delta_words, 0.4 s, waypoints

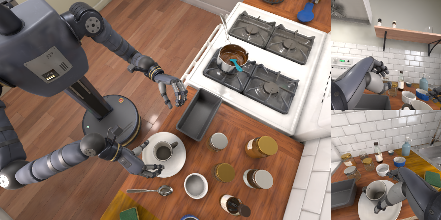R -55 625 67, 60 73 33, 51 -3 -86, 96, tips 15 -10 124, 21 102 126, 4 104 125, -13 104 122, -27 101 104. L 24 540 243, 24 35 -91, -73 68 7, 23, tips 15 -28 124, 21 -66 125, 4 -66 125, -13 -66 121, -28 -68 109. Camera 754, -1 93 38, 100 2 0

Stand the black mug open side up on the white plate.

R left 38 up 46 near 21 tipaway 0t500500501i500502500m500500500r500500500l500501499 L right 0 tipaway 0 open 1t500500500i500500501m500501500r500500500l500500500
